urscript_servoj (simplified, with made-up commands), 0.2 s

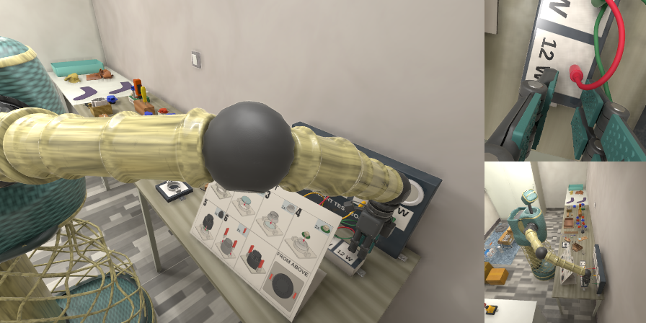R joints 114 54 31 69 -58 -61 -96, 804 -661 81, 0 3 -100, 100 9 0, 26. Torso joints 680. Base. Camera 203 -853 685, 51 68 -53, 81 -58 4
servoj([1.9935, 0.9430, 0.5389, 1.2057, -1.0067, -1.0669, -1.6803])
rq_move(195)
set_torso([0.680])
set_base([0.000, 0.000, 0.0000])

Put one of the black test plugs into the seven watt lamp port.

servoj([2.0459, 0.9838, 0.5355, 1.2430, -1.0425, -1.0972, -1.6714])
set_base([0.000, 0.000, 0.0001])
